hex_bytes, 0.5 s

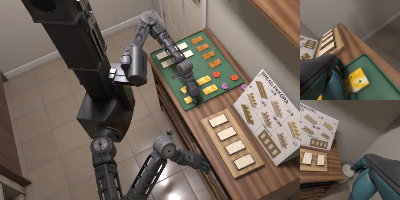R 4 1270 449, 0 100 0, 98 0 -21, 96, tips 15 -12 123, 21 106 124, 4 106 125, -13 107 122. L 27 1600 987, -1 100 1, -41 -1 91, 26, tips 16 -19 107, 17 -75 107, 6 -44 68, -10 -40 60. Base. Camera 2404, -12 84 53, 99 14 0

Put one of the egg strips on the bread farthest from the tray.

8008008008008008000008008008008008008008008008008008008007AC49E5E5800800800E228008008008008008007FD7FF7E18007F97F4800800800
